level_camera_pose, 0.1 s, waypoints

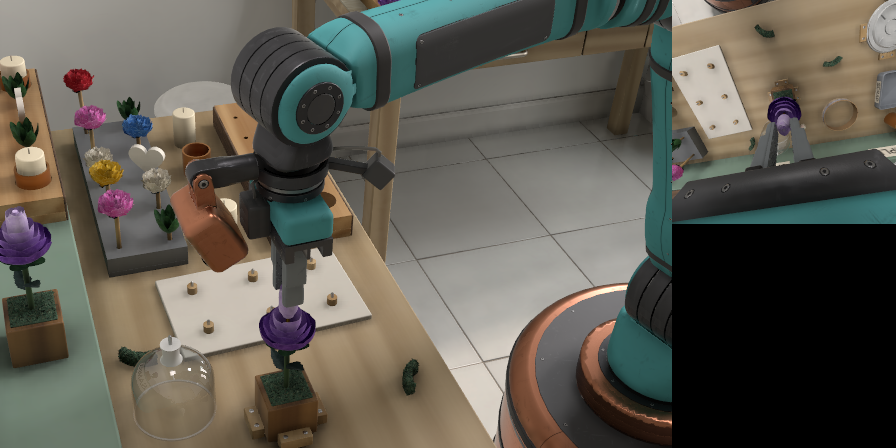R -19 642 772, 0 100 0, 36 0 -93, 19. Camera 835, 3 59 81, 100 -5 0
R495660443500600500536500407019

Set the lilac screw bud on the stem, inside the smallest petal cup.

R495663443500600500536500407017
